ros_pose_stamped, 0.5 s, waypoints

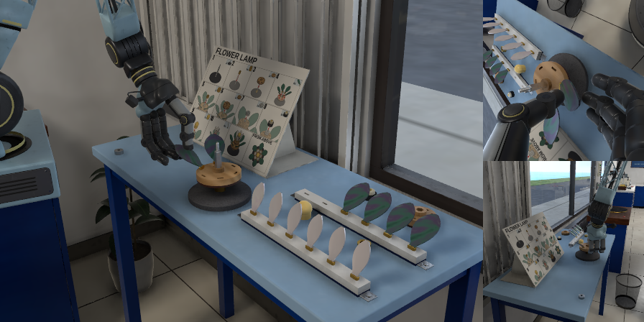R 481 66 129, 30 -55 -78, -52 59 -61, 27, tips 0 -11 175, 30 50 178, 0 39 177, -30 50 178. Base. Camera 132 -1178 640, 34 85 -40, 92 -38 -3
pose: {position: {x: 0.4808, y: 0.0665, z: 0.1288}, orientation: {x: -0.313, y: 0.891, z: -0.324, w: 0.052}}
gripper: {position: 0.0266}
thumb: {thumb_x: 0.0000, thumb_y: -0.0106, thumb_z: 0.1750}
index: {index_x: 0.0303, index_y: 0.0504, index_z: 0.1780}
middle: {middle_x: 0.0000, middle_y: 0.0393, middle_z: 0.1773}
ring: {ring_x: -0.0303, ring_y: 0.0505, ring_z: 0.1779}
base: {forward: 0.0000, left: 0.0000, turn_left: 0.000}

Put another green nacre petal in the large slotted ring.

pose: {position: {x: 0.4758, y: 0.0732, z: 0.1392}, orientation: {x: -0.313, y: 0.891, z: -0.324, w: 0.052}}
gripper: {position: 0.0275}
thumb: {thumb_x: 0.0000, thumb_y: -0.0087, thumb_z: 0.1738}
index: {index_x: 0.0303, index_y: 0.0500, index_z: 0.1777}
middle: {middle_x: 0.0000, middle_y: 0.0425, middle_z: 0.1777}
ring: {ring_x: -0.0303, ring_y: 0.0504, ring_z: 0.1777}
base: {forward: 0.0001, left: 0.0000, turn_left: 0.000}
